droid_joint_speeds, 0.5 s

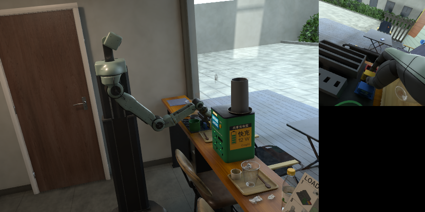R joints -98 36 75 11 -70 15, -96 722 53, -34 2 -94, 1 100 1, 8, tips 20 36 149, 21 74 150, 8 54 79, -14 50 70. Torso joints 672. Base. Camera 1809 26 881, -94 14 -31, 18 98 -11

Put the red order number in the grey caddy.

[0.00, 0.00, 0.00, 0.00, 0.00, 0.00, 0.87, 0.000, -0.009, 0.000, -0.002, 0.009, 0.000, 0.000, 0.000, 0.000, 0.000, 0.000, 0.000, 0.000, 0.000, 0.000, 0.000]
